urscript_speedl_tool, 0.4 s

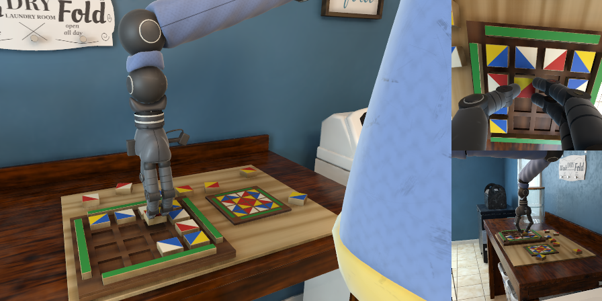R -154 332 675, 1 100 0, 45 -1 -89, 19, tips 0 -22 177, 15 19 178, -15 19 178. Base. Camera 1310, 0 29 96, 100 -1 0

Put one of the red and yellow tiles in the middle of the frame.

speedl(in_tool([-0.001, -0.001, 0.008, 0.00, 0.00, 0.00]), a=5)
rq_move(249)
set_thumb([0.000, 0.000, 0.000])
set_index([0.000, 0.000, 0.000])
set_middle([0.000, 0.000, 0.000])
set_base([0.000, 0.000, 0.000])
